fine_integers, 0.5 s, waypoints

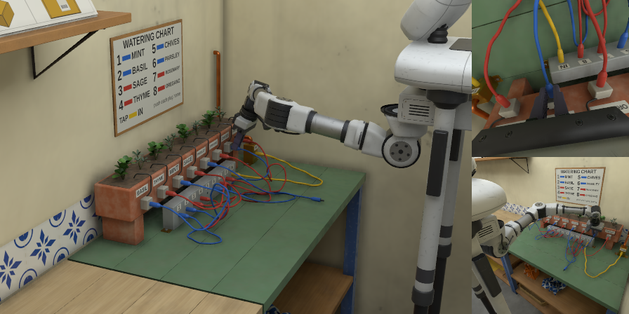R 875 -270 134, 36 2 -93, -2 100 2, 13. Base. Camera -127 1947 928, 39 -86 -33, -91 -41 1
87521,-26964,13420,-159,27704,327,1265,0,0,0

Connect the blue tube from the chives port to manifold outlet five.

87165,-26953,13915,-159,27744,337,2765,18,-5,0
